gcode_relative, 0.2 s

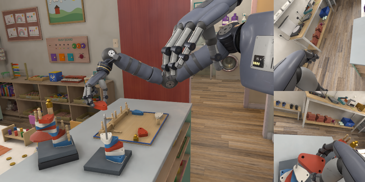R 645 -344 258, -7 25 -96, 96 27 0, 44, tips 15 18 124, 23 76 125, 5 76 125, -10 42 56, -22 42 51. L 520 178 465, 0 0 -100, -100 0 0, 96, tips 15 12 123, 21 -106 124, 4 -106 125, -13 -107 122, -28 -104 102. Base. Camera 760 546 541, -30 -92 -26, -95 32 -5

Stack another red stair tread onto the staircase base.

T1 G91 G1 X8.0 Y9.8 Z-1.6 A-0.4 B-0.2 C5.4 S29.0
